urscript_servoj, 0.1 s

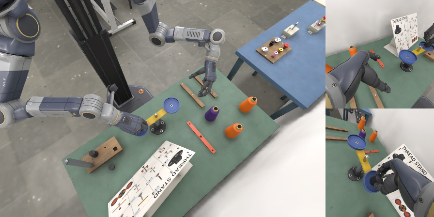R joints 57 52 -101 105 43 -52 17, 451 -77 207, 0 8 -100, 79 62 5, 24, tips 14 27 124, 24 65 125, 6 67 125, -10 40 60, -21 40 54. L joints 53 21 -21 81 58 -93 -28, 454 273 203, -16 -59 -79, -96 27 0, 96, tips 15 11 124, 24 -103 125, 6 -104 125, -10 -40 66, -22 -39 60. Torso joints 691. Base. Camera 699 -112 900, -33 23 -92, 61 79 -1
servoj([0.9890, 0.9050, -1.7560, 1.8327, 0.7522, -0.8990, 0.3008]) # right
rq_move(191) # right
set_thumb([0.014, 0.027, 0.124]) # right
set_index([0.024, 0.065, 0.125]) # right
set_middle([0.006, 0.067, 0.125]) # right
set_ring([-0.010, 0.040, 0.060]) # right
set_little([-0.021, 0.040, 0.054]) # right
servoj([0.9195, 0.3669, -0.3670, 1.4108, 1.0183, -1.6284, -0.4809]) # left
rq_move(0) # left
set_thumb([0.015, 0.011, 0.124]) # left
set_index([0.024, -0.103, 0.125]) # left
set_middle([0.006, -0.104, 0.125]) # left
set_ring([-0.010, -0.040, 0.066]) # left
set_little([-0.022, -0.039, 0.060]) # left
set_torso([0.691])
set_base([0.000, 0.000, 0.0000])

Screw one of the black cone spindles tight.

servoj([0.9286, 0.7064, -1.6846, 1.8960, 0.3263, -1.1957, 0.7631]) # right
rq_move(230) # right
set_thumb([0.016, 0.037, 0.122]) # right
set_index([0.023, 0.059, 0.124]) # right
set_middle([0.006, 0.062, 0.124]) # right
set_ring([-0.010, 0.041, 0.058]) # right
set_little([-0.021, 0.041, 0.052]) # right
servoj([0.9193, 0.3677, -0.3670, 1.4089, 1.0185, -1.6274, -0.4815]) # left
set_thumb([0.015, 0.010, 0.124]) # left
set_index([0.024, -0.105, 0.125]) # left
set_middle([0.006, -0.105, 0.125]) # left
set_little([-0.021, -0.039, 0.060]) # left
set_base([0.000, 0.000, -0.0001])
